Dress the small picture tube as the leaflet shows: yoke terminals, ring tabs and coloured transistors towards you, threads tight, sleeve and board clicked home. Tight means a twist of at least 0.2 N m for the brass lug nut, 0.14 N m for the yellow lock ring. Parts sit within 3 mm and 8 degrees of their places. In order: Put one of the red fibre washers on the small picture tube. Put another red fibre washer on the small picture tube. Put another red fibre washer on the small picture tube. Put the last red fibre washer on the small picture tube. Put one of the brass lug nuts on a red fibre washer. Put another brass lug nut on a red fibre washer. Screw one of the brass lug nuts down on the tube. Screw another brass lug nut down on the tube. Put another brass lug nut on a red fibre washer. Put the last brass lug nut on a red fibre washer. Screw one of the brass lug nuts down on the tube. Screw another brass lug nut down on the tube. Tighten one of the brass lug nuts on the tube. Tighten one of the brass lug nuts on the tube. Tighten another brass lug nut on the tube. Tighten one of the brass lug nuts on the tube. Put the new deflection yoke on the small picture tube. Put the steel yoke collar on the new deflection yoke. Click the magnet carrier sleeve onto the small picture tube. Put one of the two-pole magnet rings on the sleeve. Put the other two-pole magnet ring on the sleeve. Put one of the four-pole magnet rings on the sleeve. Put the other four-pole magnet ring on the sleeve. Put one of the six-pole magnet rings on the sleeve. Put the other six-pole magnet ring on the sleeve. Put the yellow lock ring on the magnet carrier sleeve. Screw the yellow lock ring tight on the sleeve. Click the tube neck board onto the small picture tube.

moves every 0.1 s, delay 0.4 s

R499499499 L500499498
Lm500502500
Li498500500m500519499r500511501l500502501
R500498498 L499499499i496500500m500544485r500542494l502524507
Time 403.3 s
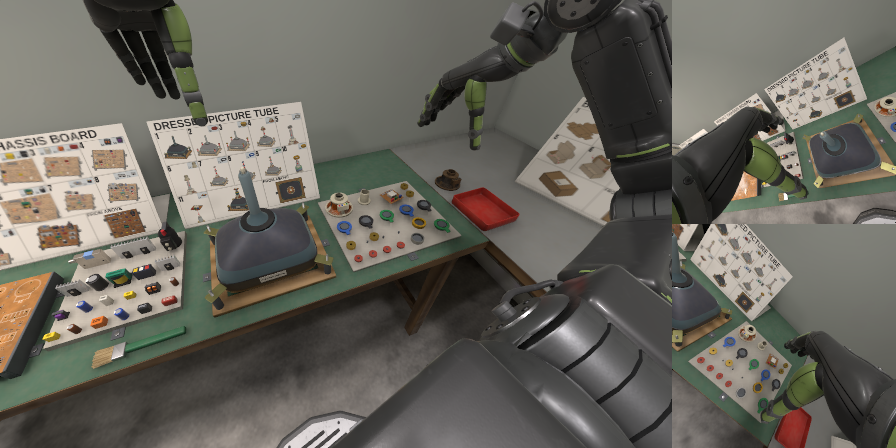C545 R552556364501600499446501584096t515488623i521606624m504606625r487607622l472604602e608559310 L453533335500600499554499416096t515512623i521394624m504394625r487393622l472396602e420509258 E467545

Li495500500m502555462r502564467l506554496
Lm502541456r503551448l507561468
Li498500500m502518469l504538454
Ll502511463
Lm500501494l500500484
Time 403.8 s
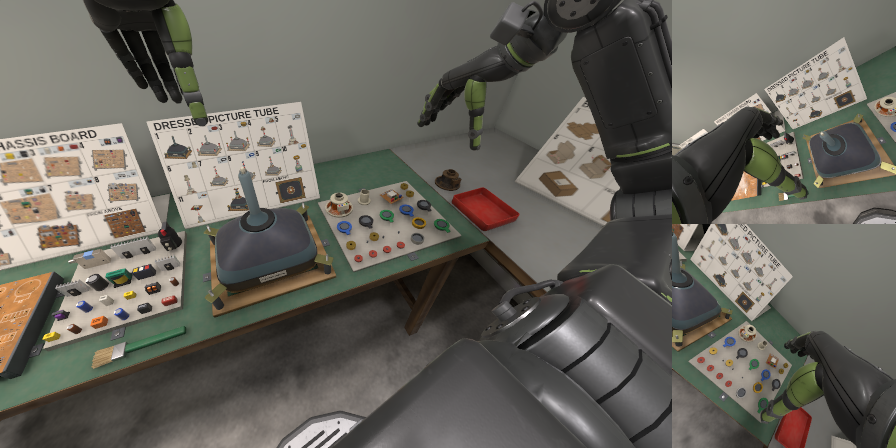C545 R552556364501600499446501584096t515488623i521606624m504606625r487607622l472604602e608559310 L453533335500600499554499416081t515512623i517394624m504439609r488437614l474423609e420509258 E467545

Lm500500495r500500495l501500494
Rm500498500 Ll500500498
Ri498500500m500481499r500489501l500498501 Lr500499497
Ri496500500m500456485r500458494l502476507
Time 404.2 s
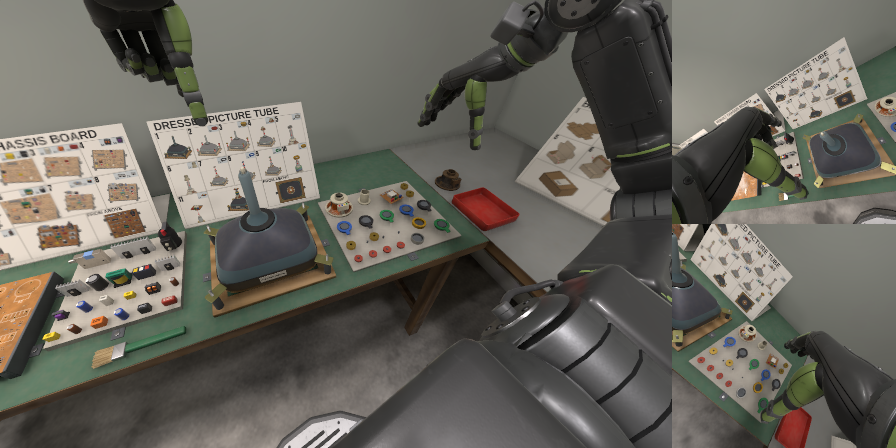C545 R552556364501600499446501584096t515488623i521606624m504606625r487607622l472604602e608559310 L453533335500600499554499416072t515512623i516395624m506456578r490460571l479461562e420509258 E467545

Ri495500500m502445462r502437467l506446496
Rm502459456r503449447l507439468
Ri498500500m502482469r502476456l505461455
Rl501489465
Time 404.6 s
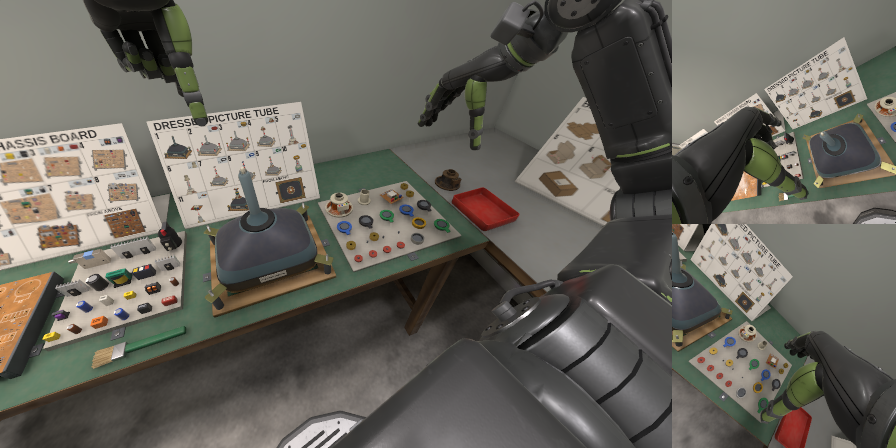C545 R552556364501600499446501584096t515488623i520606624m504594625r487600622l472602603e608559310 L453533335500600499554499416072t515512623i515394624m506456574r490460567l479461560e420509258 E467545

Rm500499493r500500496l500501484
Rr500500498l500501494
Rr500501496l501500497 B501497498
B503489494
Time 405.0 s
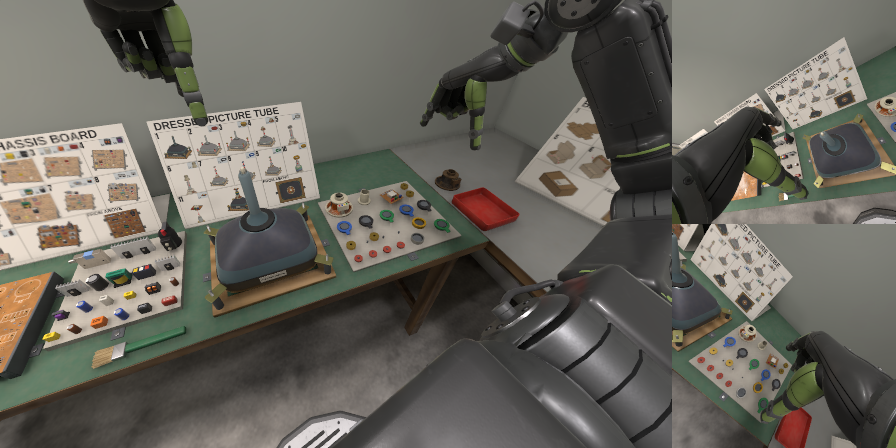C545 R552556364501600499446501584072t515488623i516604624m506544580r490539572l479538570e608559310 L453533335500600499554499416072t515512623i515394624m506456574r490460567l479461560e420509258 E467545

Rr500500498 B506478487
Rr500500499 B509467481
B511458476
B512452473
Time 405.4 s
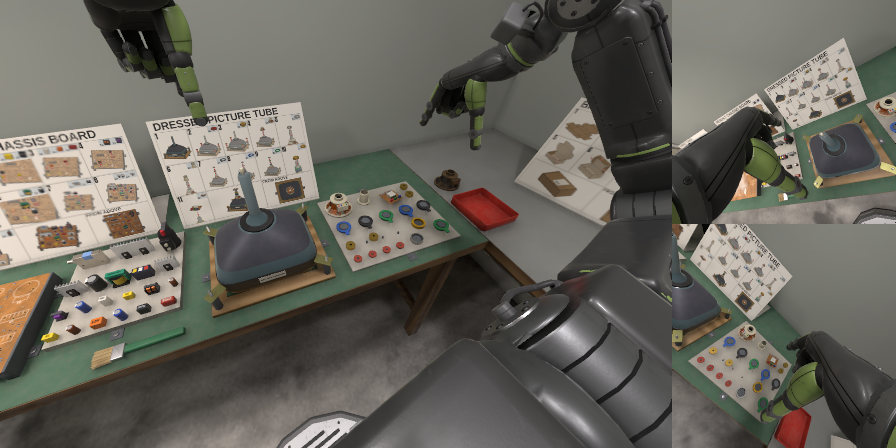C545 R553556364501600499446501584072t515488623i516605624m506543575r490540568l479539560e608559310 L453533335501600500554499416072t515512623i515394624m506456574r490460567l479461560e420509258 E467545

B513449470
B513447469
B513449470
B512453473
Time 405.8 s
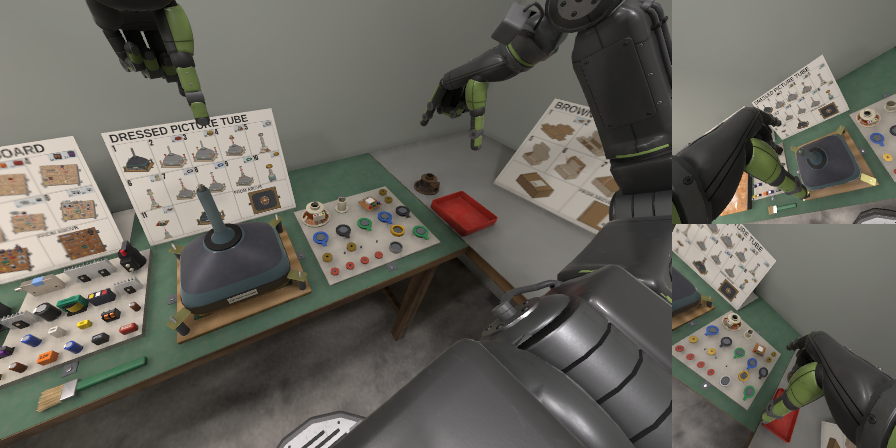C545 R553556364501600499446501584072t515488623i516605624m506543575r490540566l479539560e605559309 L454533336501600499554499416072t515512623i515394624m506456574r490460567l479461560e418509256 E467545

B511459476
B509467481
B506477487
B503488494
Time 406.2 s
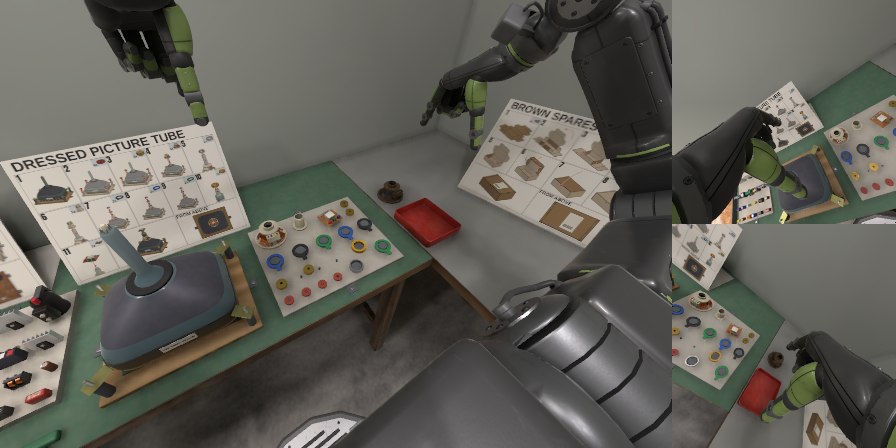C545 R552556364500600499446501584072t515488623i516605624m506543575r490540566l479539560e605559308 L453533335500600499554499416072t515512623i515394624m506456574r490460567l479461560e417509255 E467545

hold
hold
hold
hold
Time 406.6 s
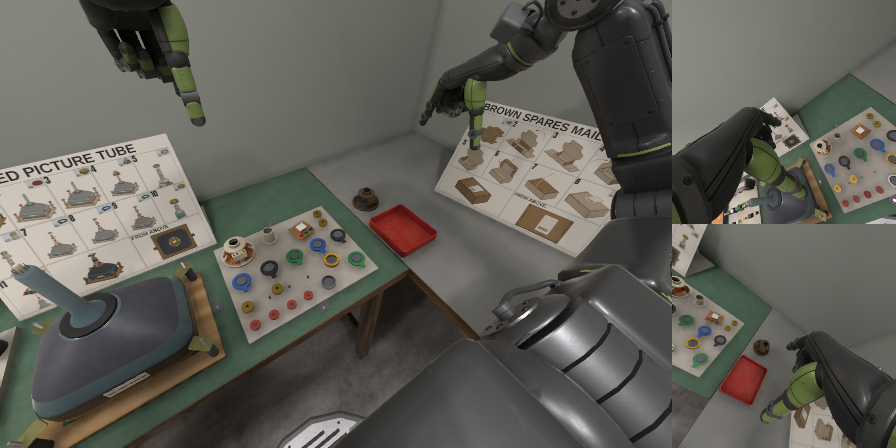C545 R552556363500600499446501584072t515488623i516605624m506543575r490540566l479539560e606558308 L453533335500600499555499416072t515512623i515394624m506456574r490460567l479461560e418509256 E467545

hold
hold
hold
R498498498
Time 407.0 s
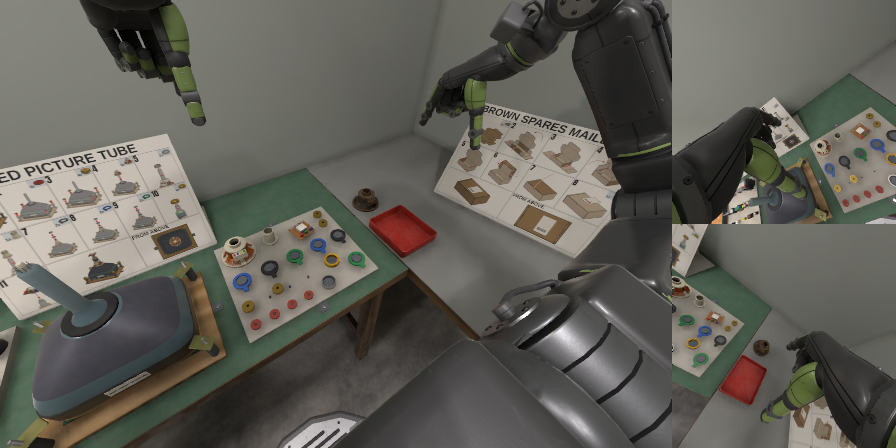C545 R552555364501600499446501584072t515488623i516605624m506543575r490540566l479539560e608558310 L453533335501600500554499416072t515512623i515394624m506456574r490460567l479461560e420509259 E467545

hold
hold
E510501
E536503
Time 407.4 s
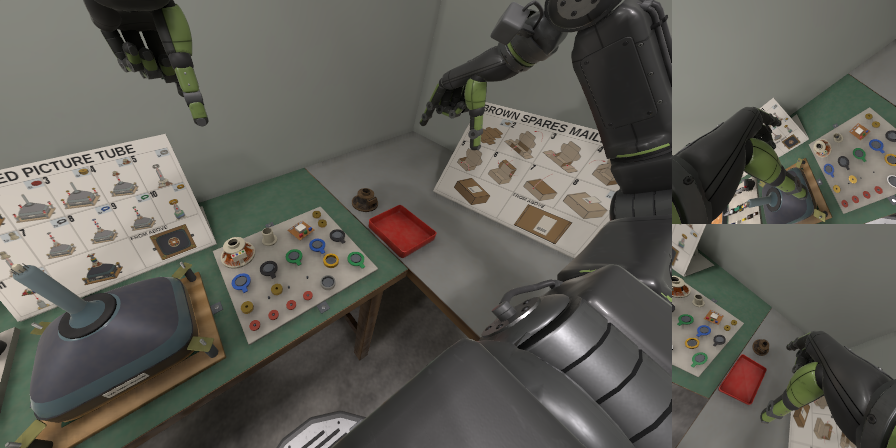C545 R552556364500600499446501584072t515488623i516605624m506543575r490540566l479539560e607559310 L453533335500600499554499416072t515512623i515394624m506456574r490460567l479461560e420509258 E467545

E569505
E596507
E607507
E599507
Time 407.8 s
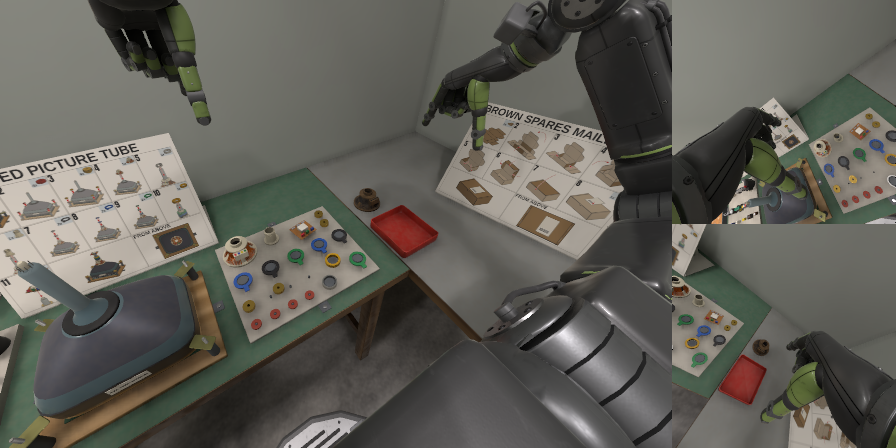C545 R555556363501600499448501585072t515488623i516605624m506543575r490540566l479539560e609559307 L456533336500600499553499415072t515512623i515394624m506456574r490460567l479461560e420509260 E468545

E571505
hold
hold
hold
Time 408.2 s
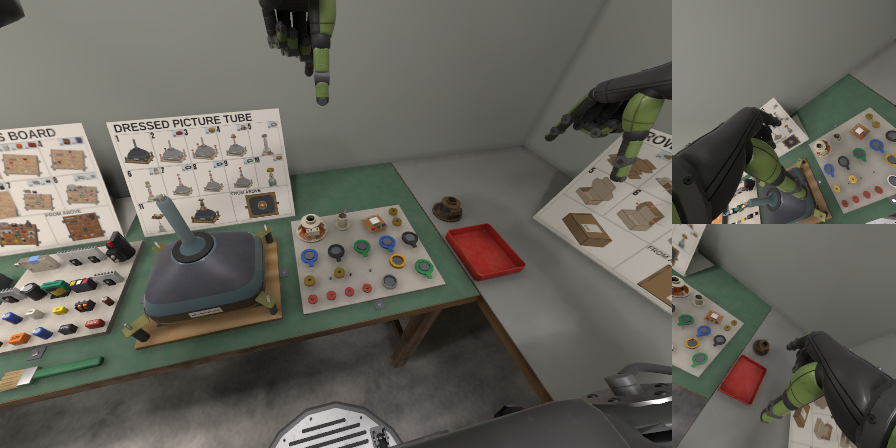C547 R602555332500600499484501599072t515488623i516605624m506543575r490540566l479539560e631558260 L500532346500600499516499401072t515512623i515394624m506456574r490460567l479461560e438508289 E491546

hold
hold
hold
hold
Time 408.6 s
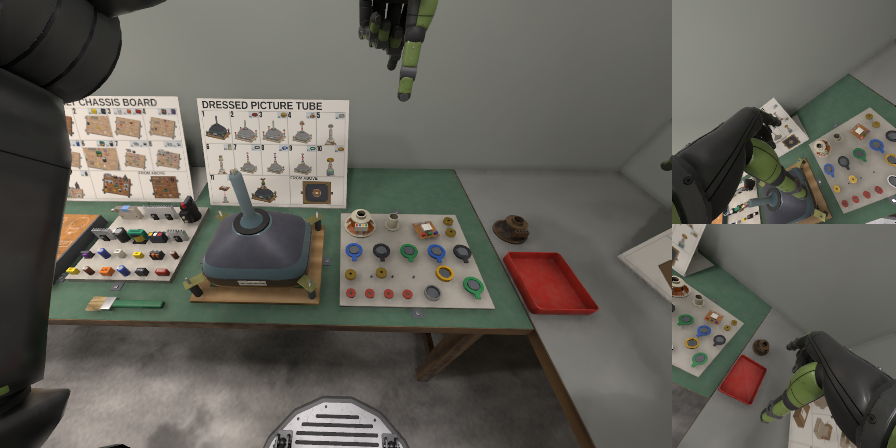C547 R619555312500600499503501600072t515488623i516605624m506543575r490540566l479539560e634558236 L521532344500600499498499400072t515512623i515394624m506456574r490460567l479461560e450508299 E502547

hold
R498499500500499500500
R496500501500498499500
R493501502500497499500
R491502503500496499500
R489504504500495498500e500502503 Le502500500
R487505505500494498500e501503503
R485505505501493498500e500501503
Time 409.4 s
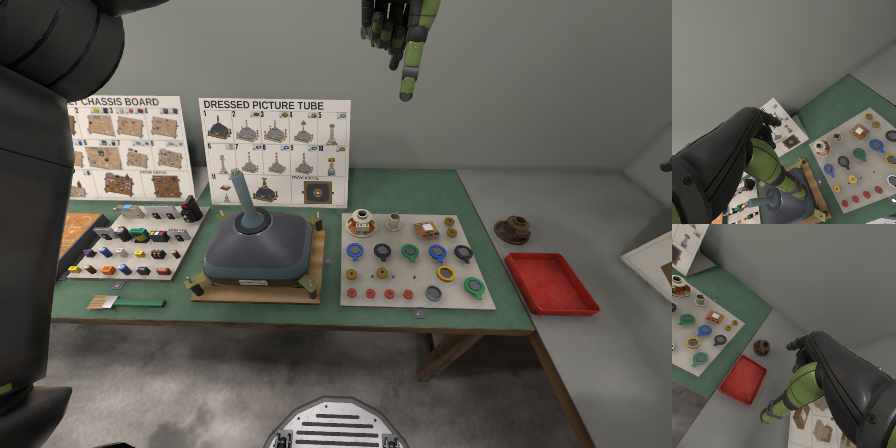C547 R619556312501600499501501600072t515488623i516605624m506543575r490540566l479539560e634557235 L522532344500600499497499400072t515512623i515394624m506456574r490460567l479461560e450508300 E502547

R484507505500492497500e500500502 Le503500500
R483508505500491497500e501500501
R482508505501491498500e500500501
R480510504500490498500e500501503 Le501499499
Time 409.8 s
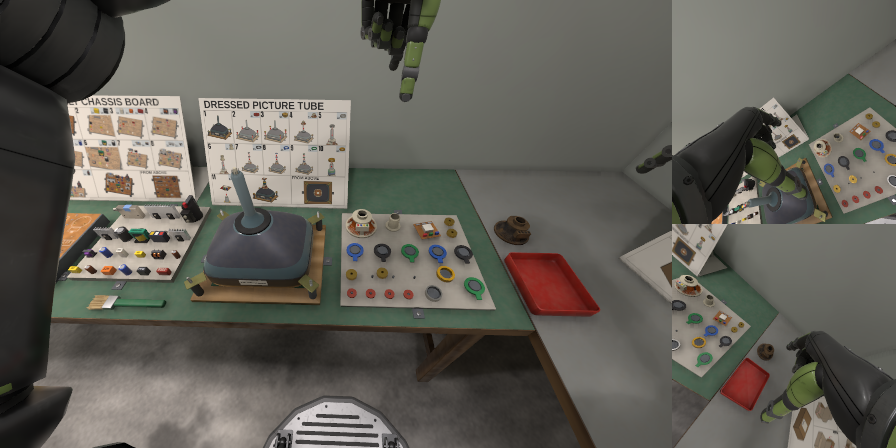C547 R614558314503600499493501600072t515488623i516605624m506543575r490540566l479539560e634557236 L522532344500600499497499400072t515512623i515394624m506456574r490460567l479461560e450508300 E502547

R479511504500490499500e500502502
R478511503500489499500e500502501
R478514502499489499500e500499501 Le501498499
R478513501500490499500e500499500
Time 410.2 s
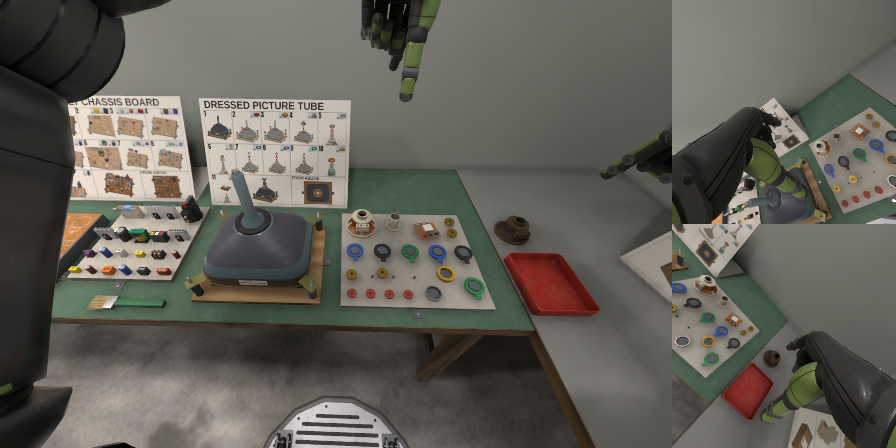C547 R607563316507600500480502598072t515488623i516605624m506543575r490540566l479539560e634556236 L522532344500600499497499400072t515512623i515394624m506456574r490460567l479461560e450508300 E502547

R478513500500490500500e500499498
R479515498499490500500e500497496
R479514497500490500500
R480514496500490501500
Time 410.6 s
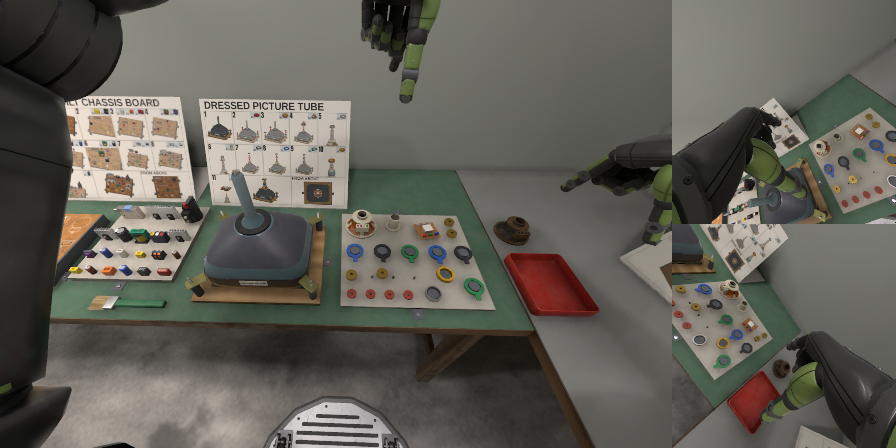C547 R598569317509600500464503593072t515488623i516605624m506543575r490540566l479539560e634556237 L522532344500600499497499400072t515512623i515394624m506456574r490460567l479461560e450508299 E502547

R480513495499491502500
R481513494499492502500e500500498
R482512494500493502500e500498498
R484511494500493502500e500497497
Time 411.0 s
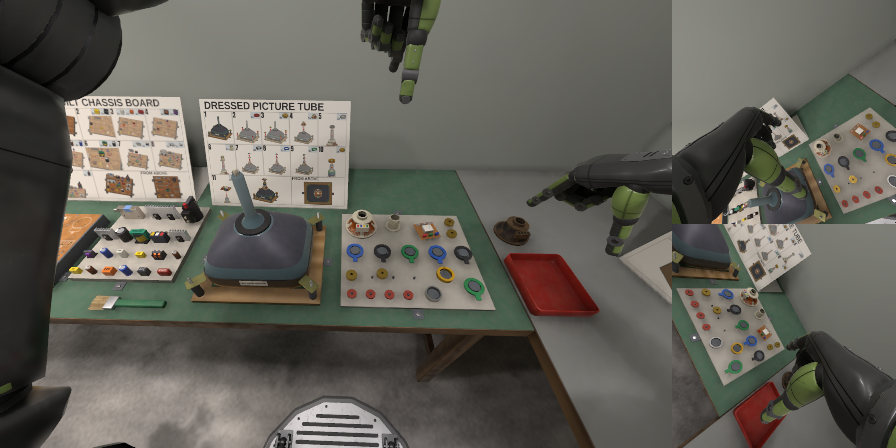C547 R590576316509600501450503587072t515488623i516605624m506543575r490540566l479539560e634556237 L522533344500600499497499400072t515512623i515394624m506456574r490460567l479461560e450508299 E502547

R485510494499494503500e500498498
R486509493499495503500e500495496
R488507494500495502500e500494495
R489506495500496502500e500495497
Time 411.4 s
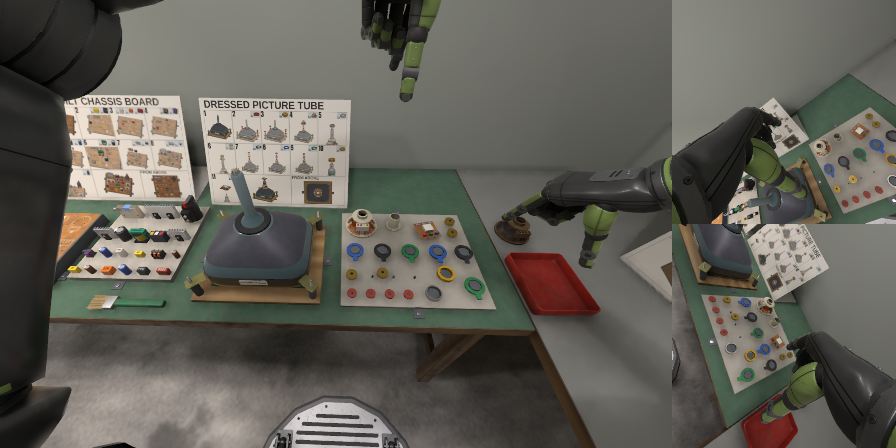C547 R582581314506600501440503580072t515488623i516605624m506543575r490540566l479539560e634555236 L522532344500600499497499400072t515512623i515394624m506456574r490460567l479461560e450508299 E502547

R491505496500497502500e501497498
R493503496500497501500e501499498
R495501497500498501500e501500499
R496500498e501500500
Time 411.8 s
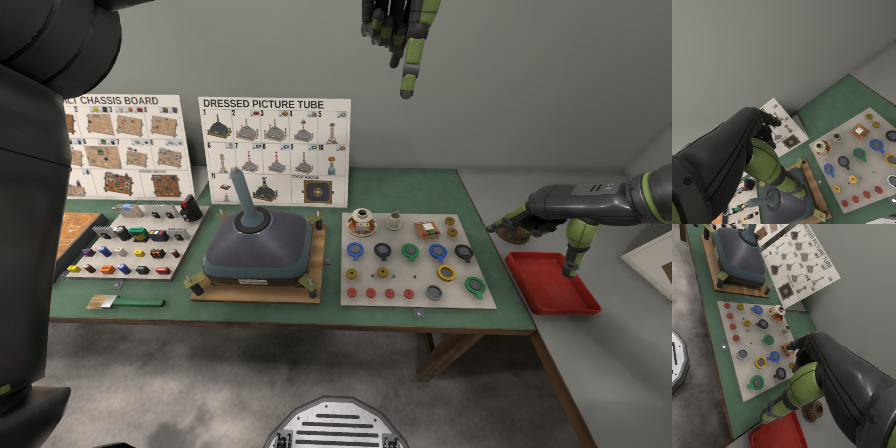C547 R577585311502600500434501575072t515488623i516605624m506543575r490540566l479539560e634553234 L522531344500600499497499400072t515512623i515394624m506456574r490460567l479461560e451507299 E502547

Re501500500
Re501500500
Re501500500
Re501500500
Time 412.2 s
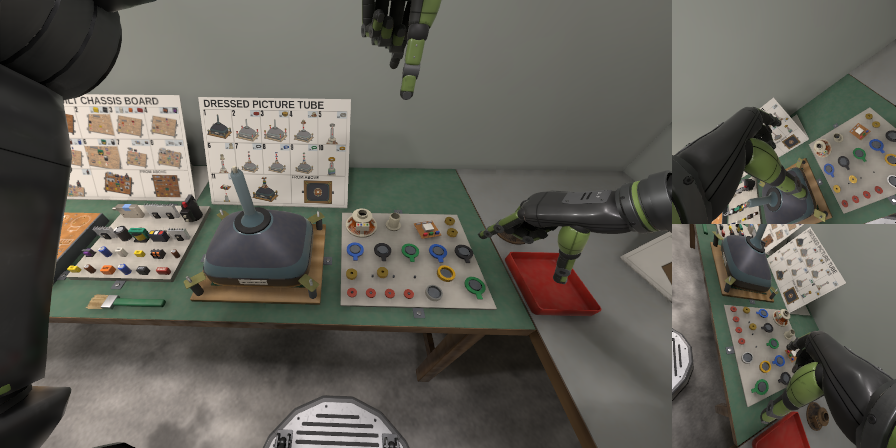C547 R574587310500600500432500573072t515488623i516605624m506543575r490540566l479539560e634553234 L522531344500600499497499400072t515512623i515394624m506456574r490460567l479461560e450507299 E502547

hold
hold
L498506497500502500500t500495501i500505501
L497515495500504500500t500488501i500511501
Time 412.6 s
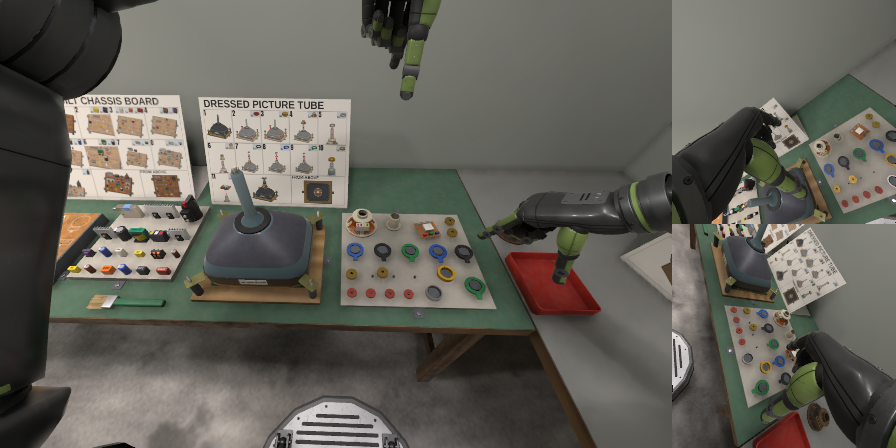C547 R574587310500600500432500573072t515488623i516605624m506543575r490540566l479539560e634554234 L522532344500600499497499400072t515512623i515394624m506456574r490460567l479461560e450508299 E502547

L496524494500506500500t500487501i500513501
L495531493500509500500t500487500i500514500
L494539491500511500500t500488500i500513500
L494545490500512500500t500487500i500513500e477520511
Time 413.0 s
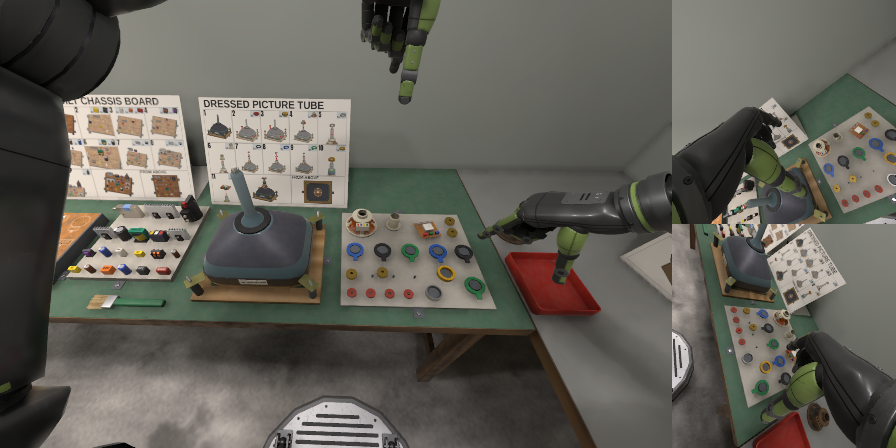C547 R574587310500600500432500573072t515488623i516605624m506543575r490540566l479539560e634554234 L521534343500600499495499400067t515509624i516398625m506456574r490460567l479461560e450508300 E502547

L494548489500513500500t500487500i500513500
L494548488500513500500t500489500i500512500
L493549488500513500500t500491500i500505500
L493549489500513499500t500498500i500504500
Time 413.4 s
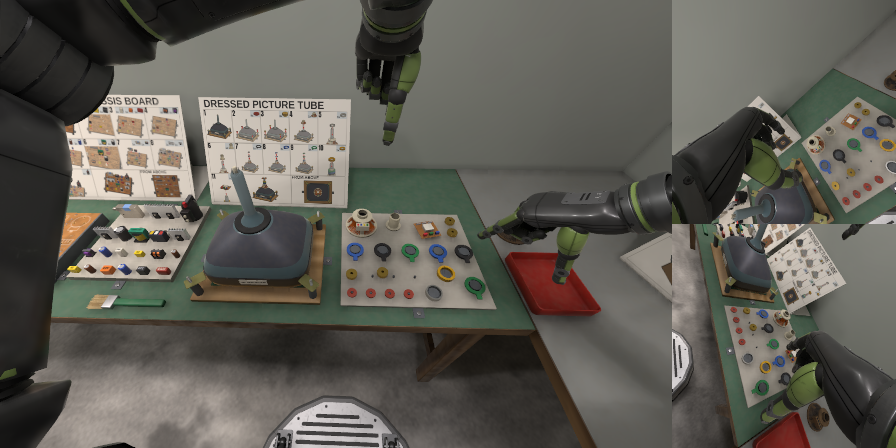C547 R574587310500600500432500573072t515488623i516605624m506543575r490540566l479539560e634554234 L520552339500600500479499402039t515491624i516418625m506456574r490460567l479461560e439517305 E502547

L493549489500513500500t500498500i499502500e483526506
L494549488500513500500t500499500i500503500r500500499e485525505
R499499499 L494549488500514500500t501485497i501515497m500500498r500500498l500500498e485527504
L493549488500514500500t500494499i500506499m501500500r500500499l500500499
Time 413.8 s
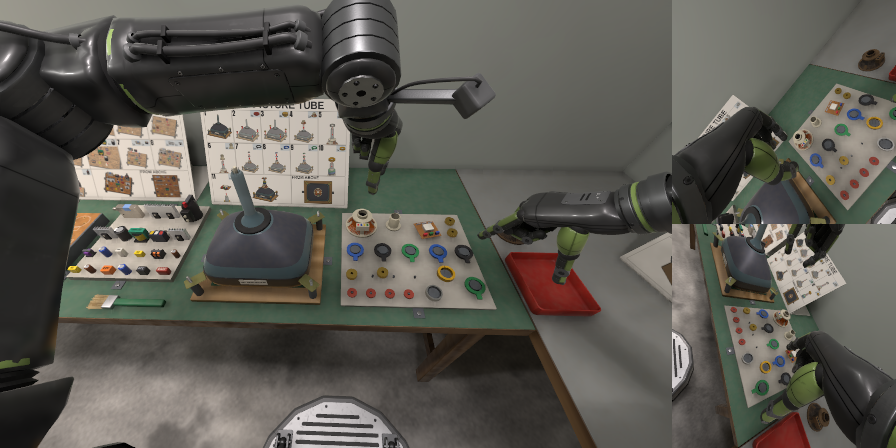C547 R574587310500600500432500573072t515488623i516605624m506543575r490540566l479539560e634554234 L517571335500600500462500407023t515480624i516428625m506456574r490460567l479461560e432525309 E502547

L492546488500513500500t499501500i499497500m500500501l501500500
L492542486500511500500i499491502r500500501
L491538483500507500500l500500501
L490534481
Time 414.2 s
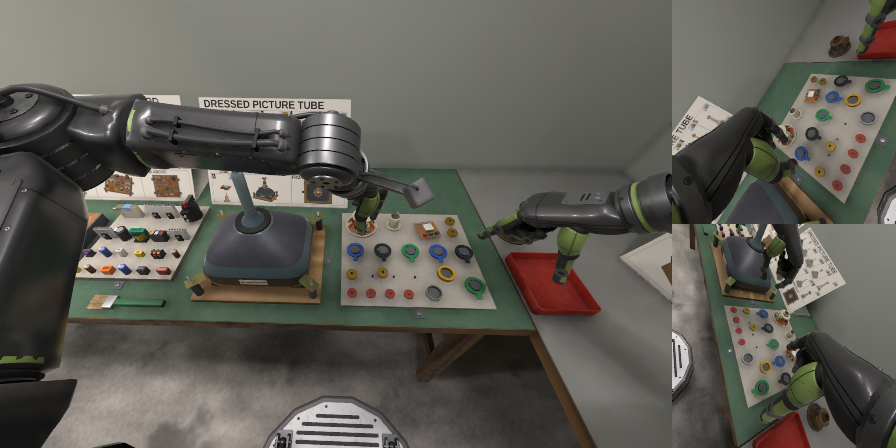C547 R574587310500600500432500573072t515488623i516605624m506543575r490540566l479539560e634553234 L515592330499600500444500417011t516472623i516437624m506456573r490460565l478461559e425537311 E502547

L491528483e494517500
Re500499500 L492521486e496512499
L495514491e498510500
L497512494e499507501
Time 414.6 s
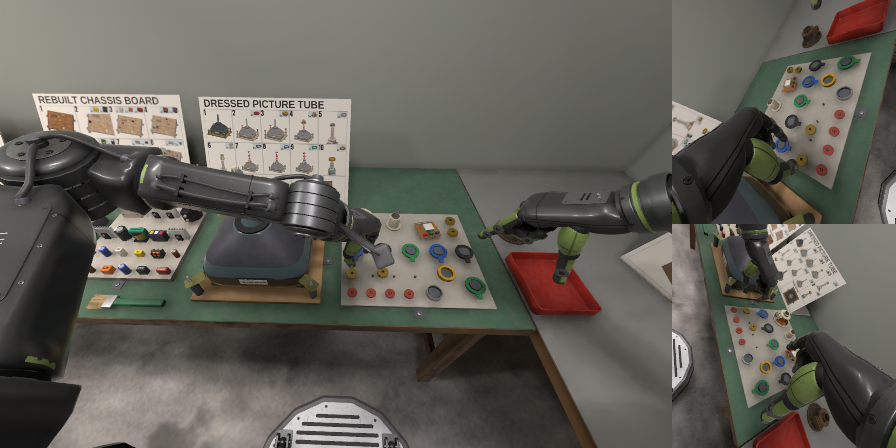C547 R574587310500600500432500573072t515488623i516605624m506543575r490540566l479539560e634553234 L511612323500600500433500425019t515477624i515429626m506456575r490460566l479461560e419552311 E502547

L499504498e500501501
L499503499
hold
hold
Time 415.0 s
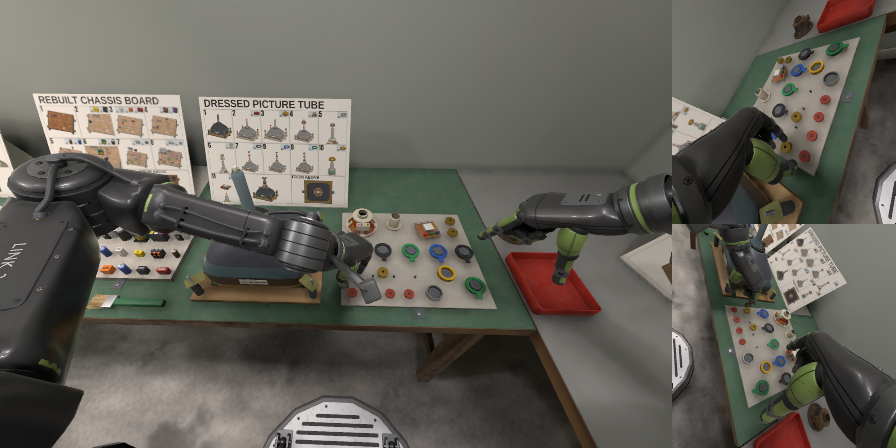C547 R574587310500600500432500573072t515488623i516605624m506543575r490540566l479539560e634553234 L509619319500600500434500425019t515477624i515429626m506456575r490460566l478461560e418556311 E502547

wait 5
L498499499
hold
hold
hold
L500507498
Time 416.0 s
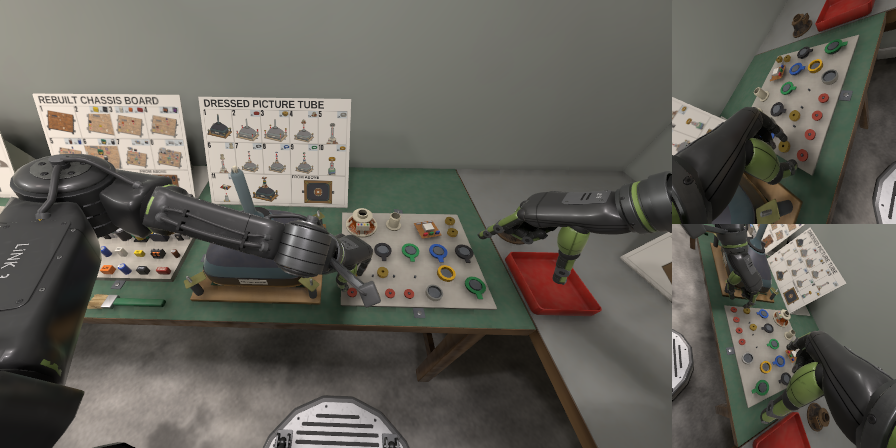C547 R574587310500600500432500573072t515488623i516605624m506543575r490540566l479539560e634554234 L509621318500600500434500425019t515477624i515429626m506456575r490460566l478461560e418557311 E502547

L501515496
L501519496
L500518497
L499513498
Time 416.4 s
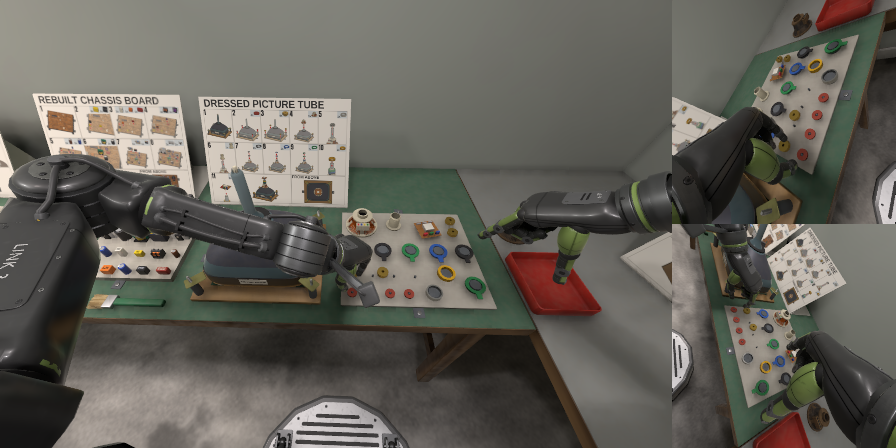C547 R574587310500600500432500573072t515488623i516605624m506543575r490540566l479539560e634554234 L509621318500600500434500425019t515477624i515429626m506456575r490460566l478461560e418557311 E502547

L499507499500500499500
L499503500
hold
hold
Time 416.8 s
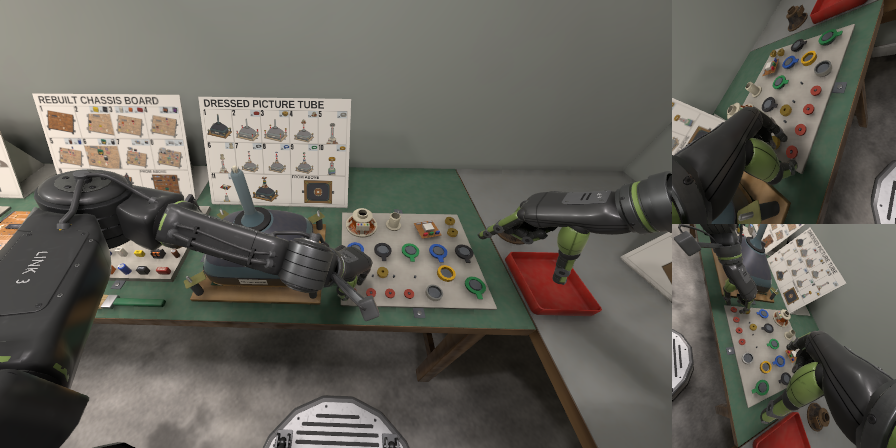C547 R574587310500600500432500573072t515488623i516605624m506543575r490540566l479539560e634554234 L510629317499600500434499425019t515477624i515429626m506456575r490460566l478461560e419562311 E502547

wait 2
L499501500
L499502500
L499502499
L500502499
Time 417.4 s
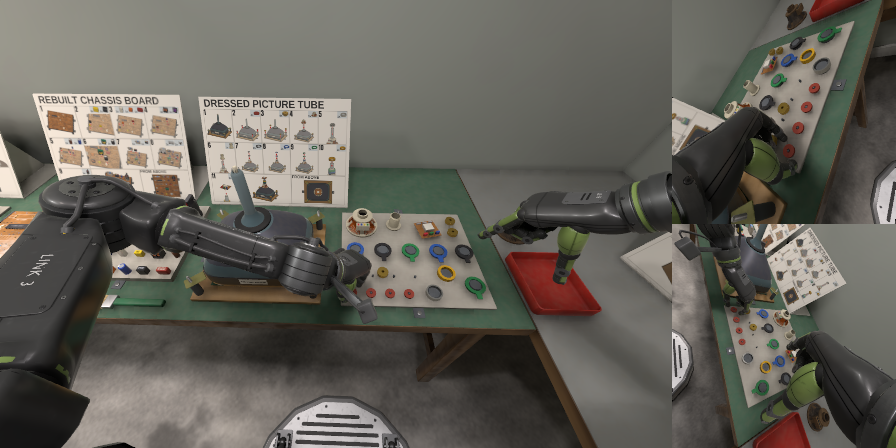C547 R574587310500600500432500573072t515488623i516605624m506543575r490540566l479539560e634554234 L510630317500600500434500425019t515477624i515429626m506456575r490460566l478461560e418564311 E502547

L500502499
L499499499
hold
hold
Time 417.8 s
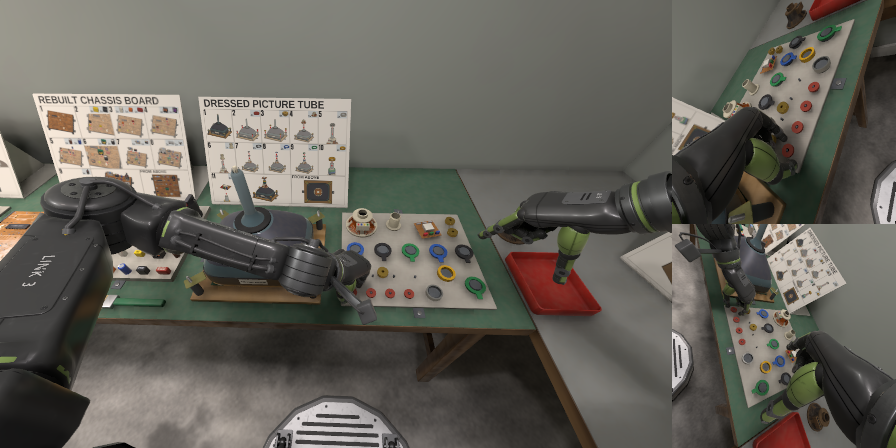C547 R574587310500600500432500573072t515488623i516605624m506543575r490540566l479539560e634554234 L510631317500600500434500425019t515477624i515430626m506456575r490460566l478461560e419565311 E502547

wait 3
Lt501497500i500505499
L500500500t501495501i500506500
Lt500495500
Lt500496500i500504500
Lt500494500i500506500
Li500506500
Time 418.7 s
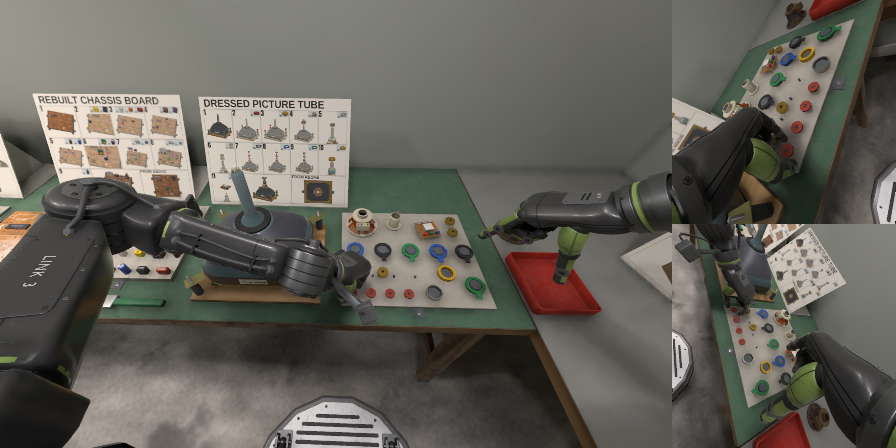C547 R574587310500600500432500573072t515488623i516605624m506543575r490540566l479539560e634554234 L510631317500600500434500425017t515476624i515432625m506456574r490460566l478461560e419565311 E502547

Lt500501500i501506500
Lt501496499i501504499
Lt501491497i501509497m500500498r500500498l501500498
Lt502485496i502512496m500500497r500500497
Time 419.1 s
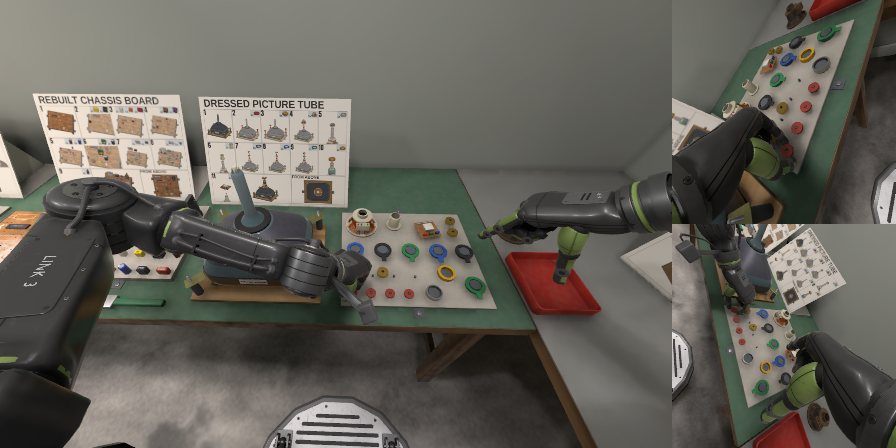C547 R574587310500600500432500573072t515488623i516605624m506543575r490540566l479539560e634554234 L510631317500600500434500425010t515472625i515437626m506456574r490460566l478461560e419565311 E502547

Rt500505501i500495501 L498499499i502512496l501499497
Rt500512501i500489501 L498492499m500500497r500500497l501500497
Rt500513501i500487501 L499482499t501488497m500500497r500500497
Rt500513500i500487500 L499471499i501511496m500500497l500500498
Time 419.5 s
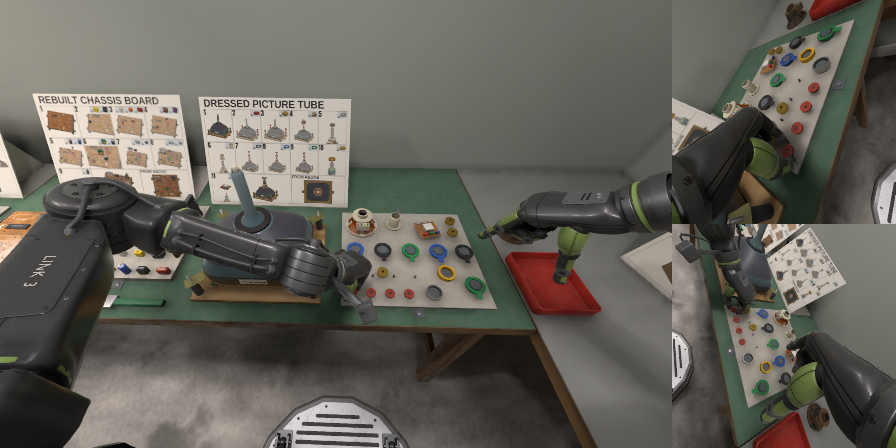C547 R574587310500600500432500573072t515488623i516605624m506543575r490540566l479539560e634554234 L510631317500600500434500425008t515471624i515439626m506456574r490460565l479461559e419565311 E502547

Rt500512500i500487500 L495465499m500500497r500500497l500500498
Rt500513500i500487500e501500500 L485460498500502501500i501510497m500500497l500500498e484470494
Rt500513500i500487500 L474460497500504500500e471468486
Rt500511500i500488500 L462468495500508500500t502489497m500500497r499499497l500499498
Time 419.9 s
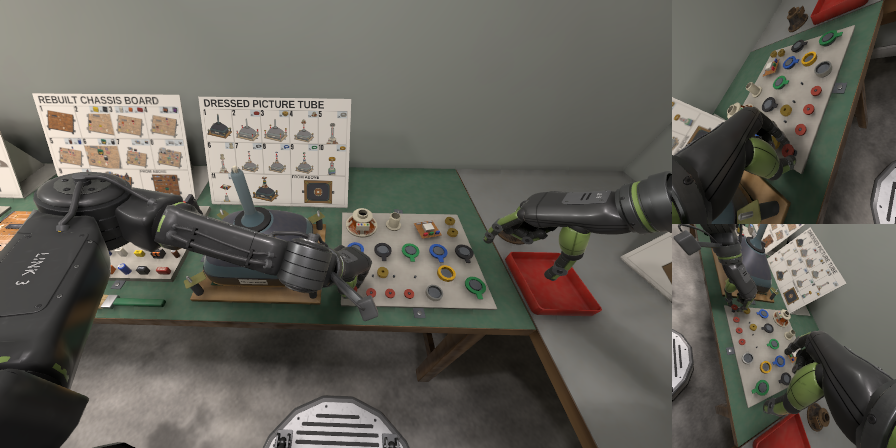C547 R574587310500600500432500573053t515500624i516593625m506543575r490540566l479539560e634554234 L510627317500600500434500425007t515470624i516440626m506456570r491460561l480461555e418563311 E502547

Rt500509500i500495500 L452479494500511500500t502489497m500500497
Rt500501500i500496500 L447487494500512500500
Rt500502500i499498500 L447492495500511500500m500499498r500499499l500499499
Rt500499500i500499500 L446494496500509500500
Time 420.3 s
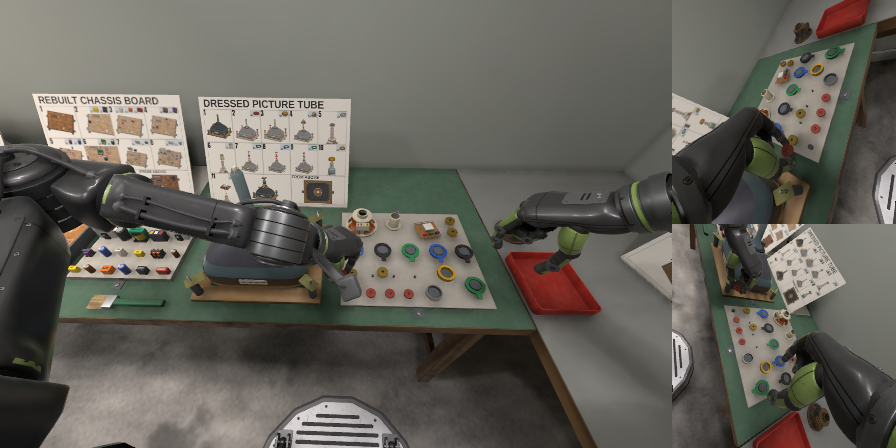C547 R574587310500600500432500573030t515515624i516576625m506543575r490540566l479539560e634554234 L501610316500600500430500428007t515470624i515439626m506456567r491460559l479461553e410552308 E502547

Rt500506499i500495499m500500498r500501498l500500498 L446495497499506500500
Rt500502500i500499500m501500500r500501500l500500499 L446497498499500500500m500500499r500498499l500499499
Rt500505499i500495499m500500499r500500499l500500499 L446498500500495501500
Rt500501500i499500500m500500501r500500501l500500501 L446499501500493501500
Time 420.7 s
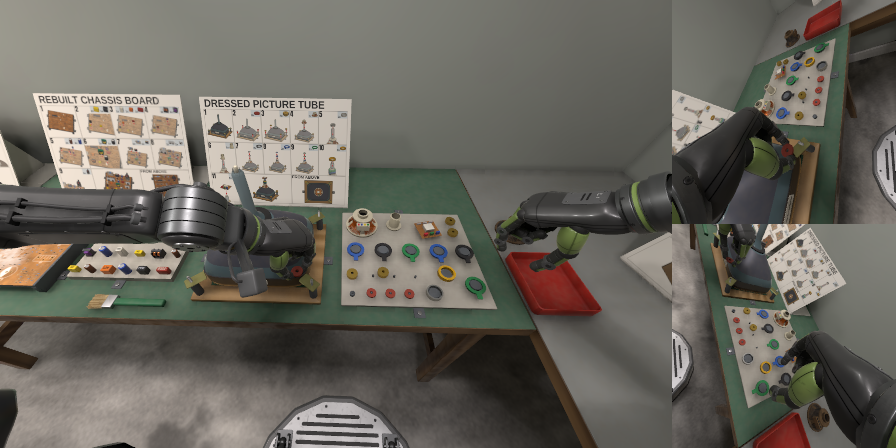C547 R574587310500600500432500573022t515520624i515572625m506543574r490540566l479539560e635553234 L477605314500600501419501442008t515470624i515439626m506455563r490458557l478459551e382549284 E502547

Rt500506499i500495499m500500499r500500499l500500499 L446499502500492500500
Rt500499501i500502501m500500501r500500501l500500501 L446500502499492500500
R499500500 L446500505499492501500
R493504501 L450500514500492501500
